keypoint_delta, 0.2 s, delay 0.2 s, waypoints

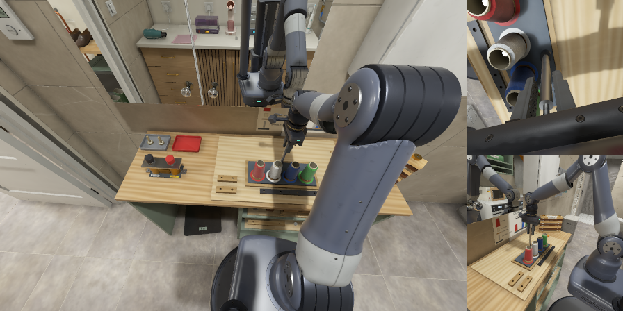R 220 558 459, 0 100 0, -3 0 100, 23. Base. Camera 718, 0 80 60, 100 0 0

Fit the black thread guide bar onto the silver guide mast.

R496498500500500496500500504 B500500500
